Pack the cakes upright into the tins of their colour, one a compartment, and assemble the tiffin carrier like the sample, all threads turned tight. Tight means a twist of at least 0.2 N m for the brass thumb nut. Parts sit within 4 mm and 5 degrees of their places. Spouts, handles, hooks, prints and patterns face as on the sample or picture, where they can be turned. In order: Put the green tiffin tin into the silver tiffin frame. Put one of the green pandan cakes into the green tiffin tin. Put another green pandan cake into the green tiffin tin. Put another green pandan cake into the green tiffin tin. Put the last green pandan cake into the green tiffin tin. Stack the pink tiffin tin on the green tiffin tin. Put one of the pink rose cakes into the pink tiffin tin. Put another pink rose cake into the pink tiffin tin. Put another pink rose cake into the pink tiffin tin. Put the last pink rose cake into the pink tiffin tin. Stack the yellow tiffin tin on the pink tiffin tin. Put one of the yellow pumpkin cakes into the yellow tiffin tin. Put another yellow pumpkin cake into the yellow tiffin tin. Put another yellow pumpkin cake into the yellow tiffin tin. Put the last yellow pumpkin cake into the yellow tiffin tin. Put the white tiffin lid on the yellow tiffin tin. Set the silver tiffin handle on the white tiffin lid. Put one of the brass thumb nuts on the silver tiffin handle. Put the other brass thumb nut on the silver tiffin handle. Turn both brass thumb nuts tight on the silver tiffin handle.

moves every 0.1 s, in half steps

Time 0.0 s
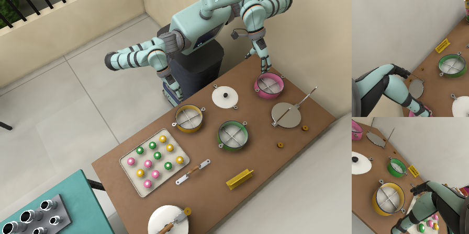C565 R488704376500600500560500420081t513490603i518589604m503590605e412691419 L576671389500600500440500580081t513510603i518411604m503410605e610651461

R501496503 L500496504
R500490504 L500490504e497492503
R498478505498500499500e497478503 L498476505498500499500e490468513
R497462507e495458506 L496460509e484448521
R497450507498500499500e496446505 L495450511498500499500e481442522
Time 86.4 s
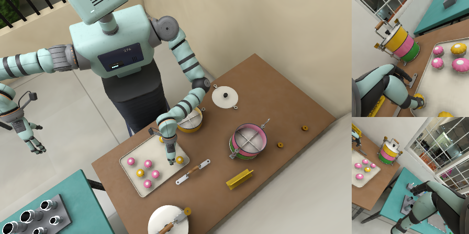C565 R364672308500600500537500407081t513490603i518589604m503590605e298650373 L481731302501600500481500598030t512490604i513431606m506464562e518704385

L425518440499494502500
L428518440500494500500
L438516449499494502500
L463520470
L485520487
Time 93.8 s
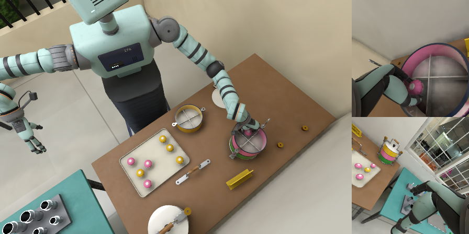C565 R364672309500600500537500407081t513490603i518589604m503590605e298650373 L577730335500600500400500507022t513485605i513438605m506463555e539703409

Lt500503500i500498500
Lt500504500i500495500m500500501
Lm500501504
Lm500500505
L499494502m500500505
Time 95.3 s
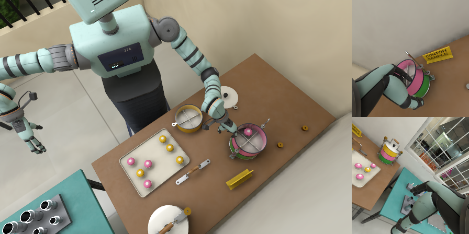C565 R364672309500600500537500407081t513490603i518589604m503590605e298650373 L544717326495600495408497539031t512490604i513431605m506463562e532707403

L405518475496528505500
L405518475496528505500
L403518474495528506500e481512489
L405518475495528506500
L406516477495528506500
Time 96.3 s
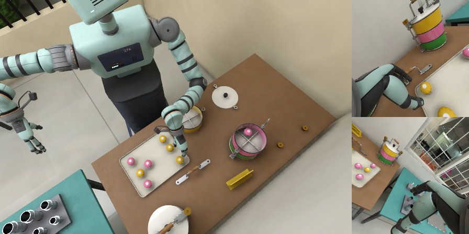C565 R364672309500600500537500407081t513490603i518589604m503590605e298650373 L490729311484598492441497581031t512490604i513431605m506463562e518714394

L408518475495528506500
L406516474495528506500
L405516475495528506500
L408518475493528505500
L412518476493528505500
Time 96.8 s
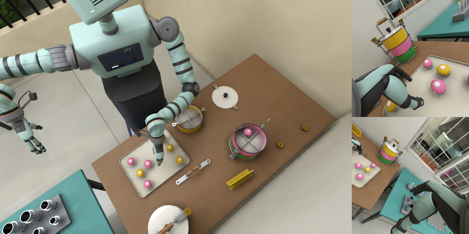C565 R364672308500600500537500407081t513490603i518589604m503590605e298650373 L463734303478597493466499594031t512490604i513431605m506463562e508713387

L421518478496524505500e471488472
L448522486497516503500e480492483
L476522495497508503500e490498496
L494512500
hold
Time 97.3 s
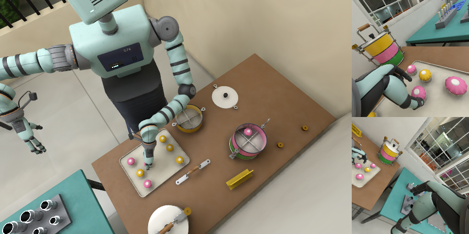C565 R364672309500600500537500407081t513490603i518589604m503590605e298650373 L452740300475597494476500597031t512490604i513431605m506463562e503712384

hold
hold
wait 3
L503496503
hold
hold
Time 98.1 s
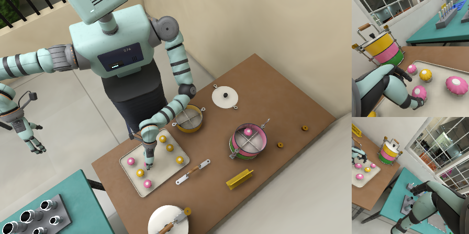C565 R364672309500600500537500407081t513490603i518589604m503590605e298650373 L453739300475597494476500597031t512490604i513431605m506463562e504712384

L500500503t500499500
L503510503t500496500i500503500
L505522504t500494500i500506500m500500498
L503526503t500498500i500502500m500501500
L502524501t500498500i500502500m500500501
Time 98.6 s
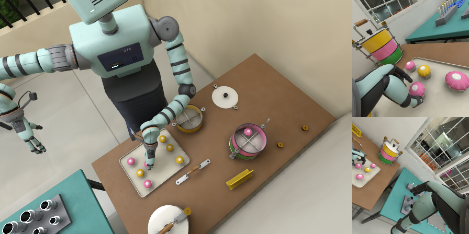C565 R364672309500600500537500407081t513490603i518589604m503590605e298650373 L453745300475597494476500597025t513486605i513435605m506464561e504713385

L500514503t500496500i500505500
L500504503
Lt500496500i500502500
Li500503499m500500499
Lt500495499i500506499m500500497
hold
L503496503t501494499i501506499m500500497
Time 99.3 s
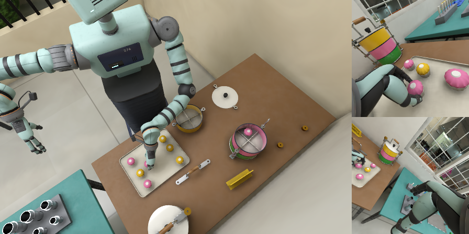C565 R364672309500600500537500407081t513490603i518589604m503590605e298650373 L453747300475597494476500597021t513484604i512438605m506463560e503713386

L507484504m500500497
L519470506500502500500t500495499
L548464512500504500500m500500497
L576462519500506500500
L591462521500508500500
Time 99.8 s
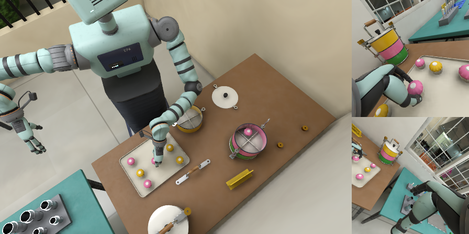C565 R364672309500600500537500407081t513490603i518589604m503590605e298650373 L466739303475597495479500598020t513483604i513439605m506463556e511712388

L595462522500508500500e574478528
L597462523500508500500
L595460522500508500500
L594460523500508500500
L594462523500506500500
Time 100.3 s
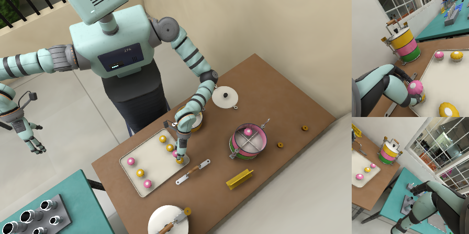C565 R364672308500600500537500407081t513490603i518589604m503590605e298650373 L493729309475597496487500599019t512483604i513439605m506463556e531705398

L595462522502506501500
L595462522502508501500
L597462523500508500500
L597464523501508498500
L594464523501508498500
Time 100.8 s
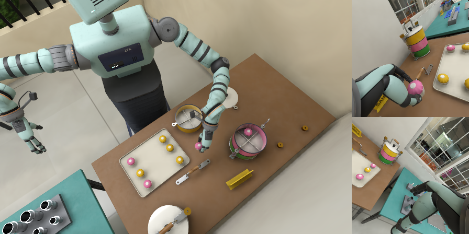C565 R364672309500600500537500407081t513490603i518589604m503590605e298650373 L519719315474597499494500600019t512483604i513439605m506463556e544695408

L594462521500506500500
L595462522500506500500
L594460523500508500500e517474514
L594460523500508500500
L595464522501508498500
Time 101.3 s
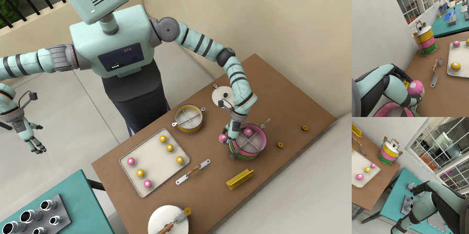C565 R364672309500600500537500407081t513490603i518589604m503590605e298650373 L546709321474596500501500600019t512483604i513439605m506463556e550687414

L595464522501506498500
L591472521498506499500
L576508519498506499500
L559548514501504498500t501495500
L532576509501502498500
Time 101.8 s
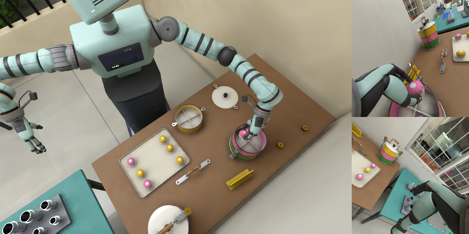C565 R364671309500600500537500407081t513490603i518589604m503590605e298650373 L567712325474596502507500600019t513483604i513439605m506463556e551683412

L509586505
L499568502
L499540502
L499516502
L497502503
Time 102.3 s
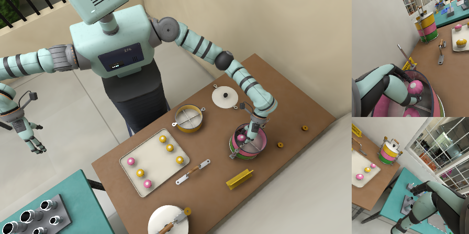C565 R364671309500600500537500407081t513490603i518589604m503590605e298650373 L567726325474597502507500600019t513482605i513439605m506463556e548689411

L497498503
hold
hold
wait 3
L497496500
hold
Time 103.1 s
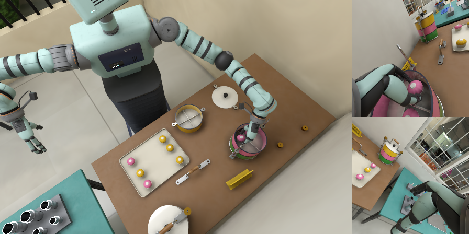C565 R364672309500600500537500407081t513490603i518589604m503590605e298650373 L567726325474597502507500600018t513482605i513439605m506463556e548690412

hold
hold
L497506503
L497516503
L500516503
L502512501t500496499i500504500
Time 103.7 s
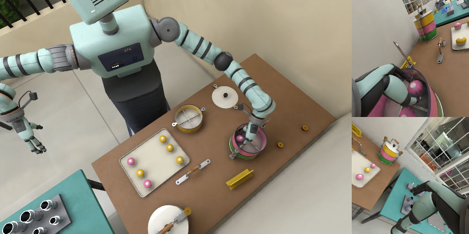C565 R364672309500600500537500407081t513490603i518589604m503590605e298650373 L567729325474597502507500600018t513482605i513439605m506463556e548691411

L499506502t500499500i500501500
L499498502t500501500i500499500
Lt500502500i500499500
Lt500502500i500498500
Lt500503500i500498500
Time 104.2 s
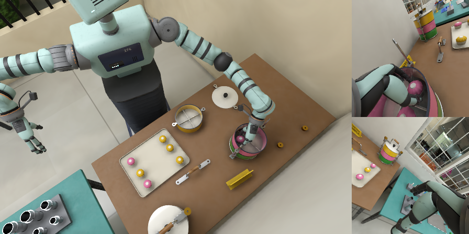C565 R364672309500600500537500407081t513490603i518589604m503590605e298650373 L567730325474597502507500600022t513485605i513437605m506463556e547691411

Lt500505500i500496500m500500501
Li500496500m500500504
Lm500500505
L500494503m500500505
L500480503
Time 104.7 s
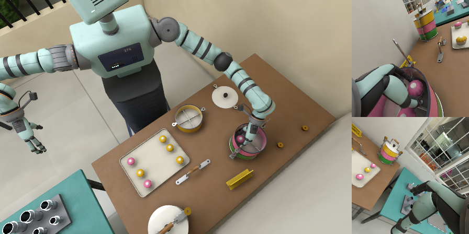C565 R364672309500600500537500407081t513490603i518589604m503590605e298650373 L567729325474597502507500600028t513489605i513433605m506463561e547691411

L499460502
L499432502
L496410502
L490400499
L477404493500498503500t500502500i500498500
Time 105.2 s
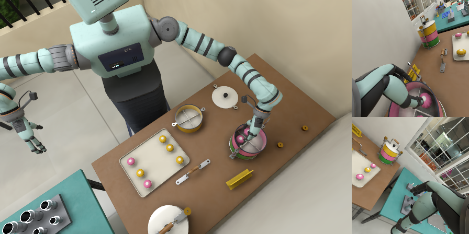C565 R364671309500600500537500407081t513490603i518589604m503590605e298650373 L565708324474597502506500600028t513489605i513433605m506463562e551683412

L449430479499496504500
L424460468500496506500t500501500
L410482464500494506500
L404496461499492507500
L407504461499492507500
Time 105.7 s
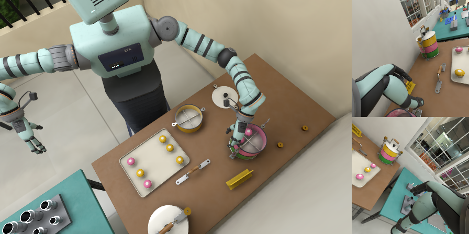C565 R364672309500600500537500407081t513490603i518589604m503590605e298650373 L543701315469595500500500600031t513490605i513431605m506463562e550681408

L407510461499494507500
L408516462499494507500e472528465
L410522464499492507500
L410528464499492507500
L411532465498494506500
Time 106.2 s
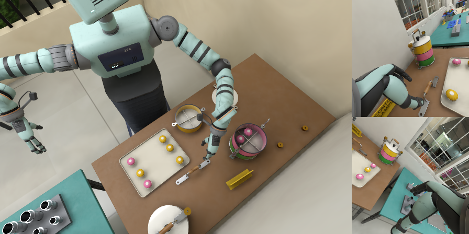C565 R364672309500600500537500407081t513490603i518589604m503590605e298650373 L517708303464593498493500600031t513490605i513431605m506463562e543688399

L414536465498494506500
L416538466498492506500
L414536465498492506500
L414536465499492507500
L416536466499494507500
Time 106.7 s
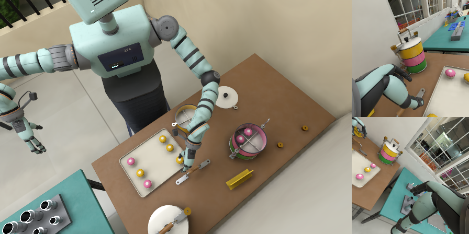C565 R364672309500600500537500407081t513490603i518589604m503590605e298650373 L492719293459591495486500599031t513490605i513431605m506463562e531695388

L416538466498494506500
L414536465498492506500
L414536465498492506500
L416536466498492506500
L416536466498492506500
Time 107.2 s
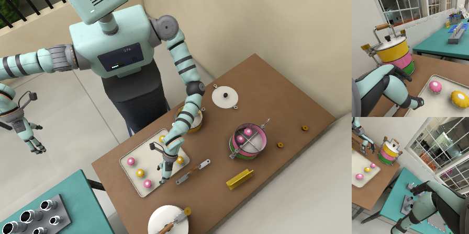C565 R364672308500600500537500407081t513490603i518589604m503590605e298650373 L468730282454588491480500598031t513490605i513431605m506463562e513700379

L418536466498492506500
L427536471499494504500
L454532483497496503500
L481524494
L497512500
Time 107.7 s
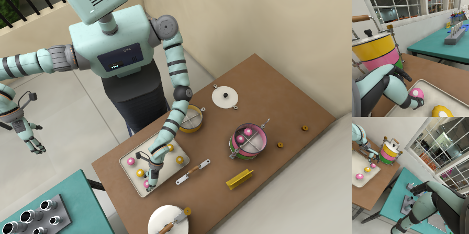C565 R363672308500600500537500407081t513490603i518589604m503590605e298650373 L454739276452587488476500597031t513490605i513431605m506463562e498701373

L502502501500498500500
hold
hold
hold
hold
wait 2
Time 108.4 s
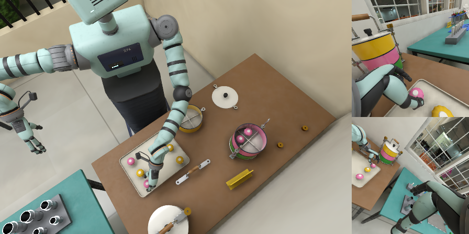C565 R364672309500600500537500407081t513490603i518589604m503590605e298650373 L454740276452587488475500597031t513490605i513431605m506463562e498701373

L503496505
L505496504
hold
hold
L500500503t500499500i500501500
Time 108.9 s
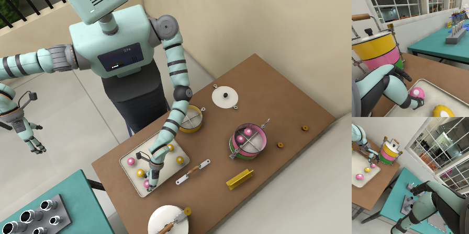C565 R364672309500600500537500407081t513490603i518589604m503590605e298650373 L454740276452587488475500597031t513490605i513431605m506463562e498701373

L502510504t500496500i500504500
L503520505t500494500i500506500m500500498
L502526504t500499500i500501500m500500501
L502524504t500498500i500502500
L503514503t500496500i500505500
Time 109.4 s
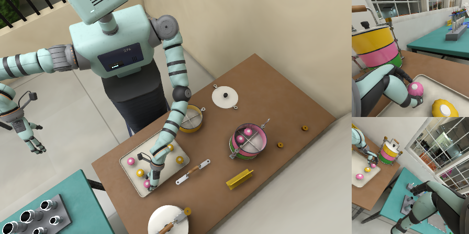C565 R364672309500600500537500407081t513490603i518589604m503590605e298650373 L455746276452587488475500597025t513487605i513435605m506463562e497703374

Li500505500
L500498503t500501500i500502500
Lt500496499i500503499m500500499
Lt500494499i500505499m500500497
hold
L503494503i501505500m500500497
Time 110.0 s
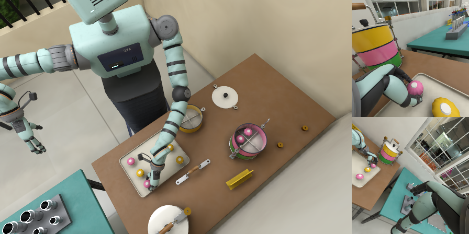C565 R364672309500600500537500407081t513490603i518589604m503590605e298650373 L455747276452587488475500597021t513484604i512438605m506463560e496703374

L509482505m500500497
L516468509500496500500t501494499
L542456518500486500500i501505499m500500497
L570448526500478500500
L583444530499476502500
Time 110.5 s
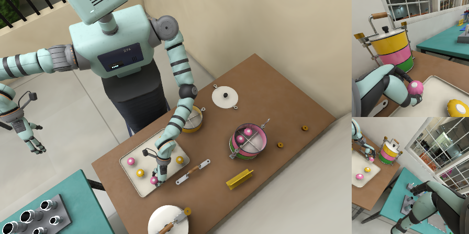C565 R364672309500600500537500407081t513490603i518589604m503590605e298650373 L466737280454587482464500593020t513483604i513439605m506463556e505705378

L586444532499474502500
L586444532500472500500
L587444531500472500500e547496525
L587444531500474500500
L587444531500474500500
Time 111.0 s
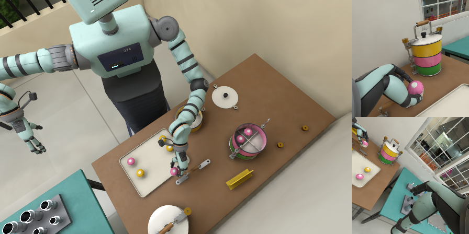C565 R364672309500600500537500407081t513490603i518589604m503590605e298650373 L491722288460586470441501581019t513483604i513439605m506463556e518706387

L586444532502472501500
L586444532503472500500
L587444531501474498500
L587444531500474500500
L587444531500472500500
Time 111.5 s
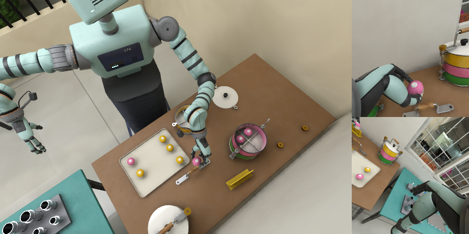C565 R364672309500600500537500407081t513490603i518589604m503590605e298650373 L515707296468586461422500563019t513483604i513439605m506463556e528703392

L587444531500472500500
L587448531500472500500e530474511
L589452532500472500500
L593458533501472498500
L593466533501472498500
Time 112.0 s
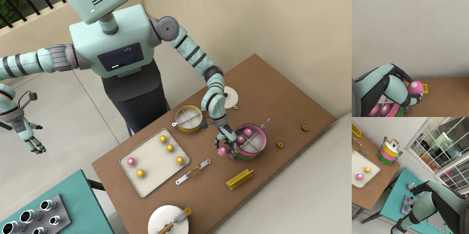C565 R364672309500600500537500407081t513490603i518589604m503590605e298650373 L541695304480587454408500540019t513483604i513439605m506463556e536697396

L596476533500472500500
L597484535500472500500
L599492536500472500500
L597500535498474499500
L587524531500476497500e519496527
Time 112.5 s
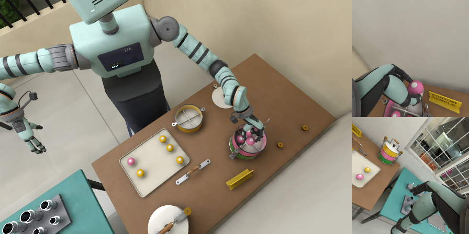C565 R364672309500600500537500407081t513490603i518589604m503590605e298650373 L568693313492586450401500515019t513483604i513439605m506463556e542694402

L570552526501480498500
L542576516500488500500
L516592506498494499500
L502598504
L497594503
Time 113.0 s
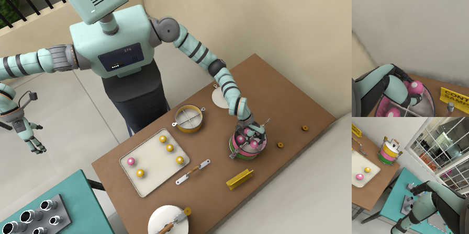C565 R364672309500600500537500407081t513490603i518589604m503590605e298650373 L576717316497587450400500507019t513483604i513439605m506463556e541701410

L499570502e492518512
L500544503
L500518503
hold
hold
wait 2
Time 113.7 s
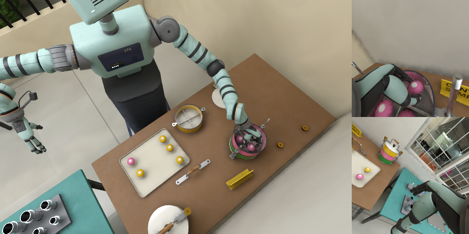C565 R364672309500600500537500407081t513490603i518589604m503590605e298650373 L576726316497586450400500507019t513483604i513439605m506463556e540704412

hold
L499496502
L497496500
hold
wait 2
L499506504
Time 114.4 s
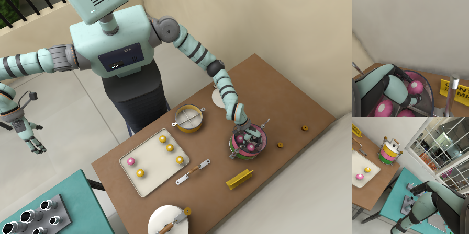C565 R364672309500600500537500407081t513490603i518589604m503590605e298650373 L576726315497586450400500507019t513483604i513439605m506463556e540704411

L499516504
L500518503
L499514502t501497500i500504500
L499506502t500499500i500501500
Lt500501500i500499500
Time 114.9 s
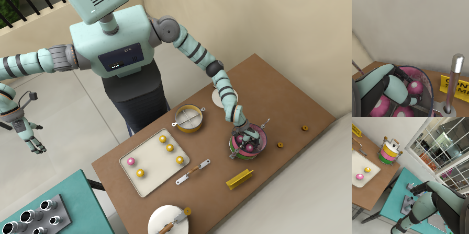C565 R364672309500600500537500407081t513490603i518589604m503590605e298650373 L576731315497586450400500507019t513483604i513439605m506463556e539705412

Lt500501500i500498500
Lt500502500i500498500
Lt500503500i500497500
Lt500504500i500497500
hold
Li500498500m500500503
L500492503i500498500m500500505
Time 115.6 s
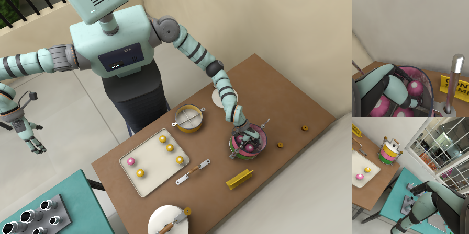C565 R364672309500600500537500407081t513490603i518589604m503590605e298650373 L576731315497586450400500507026t513488604i513434605m506463556e539705412

L500478503500502500500t500501500
L497466503501506498500m500500504
L496456505503518497500
L495454509504530495500
L494462510504534495500
